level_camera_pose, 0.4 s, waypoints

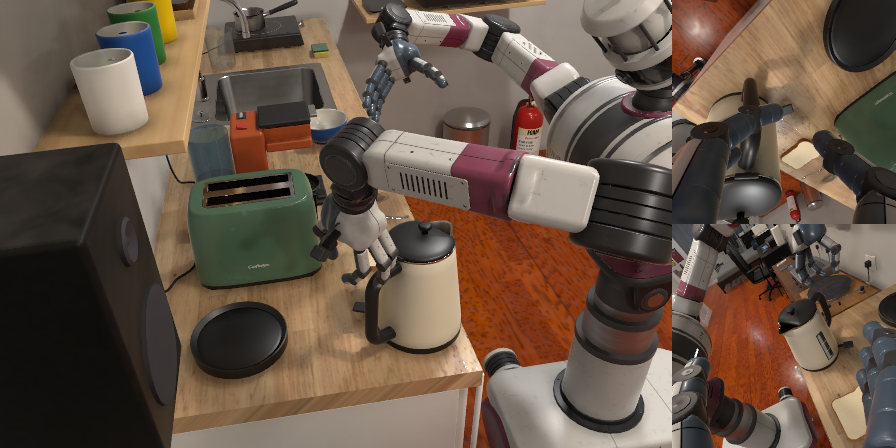R 106 457 1098, 4 31 -95, -93 37 8, 126, tips 0 -75 145, 23 74 147, 0 74 147, -23 74 147. L -16 574 728, -8 96 27, -79 -22 58, 71, tips 0 34 145, 23 -10 147, 0 -54 146, -23 -46 147. Camera 802, -4 57 82, 100 7 0
R527614524504531405407537508126t500500500i500500500m500500500r500500500 L496644432492596527421478558071t500500500i500500500m500500500r500500500

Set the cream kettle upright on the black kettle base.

R527614525 L499670435492596527422478558071t500501500i500500501m500499500
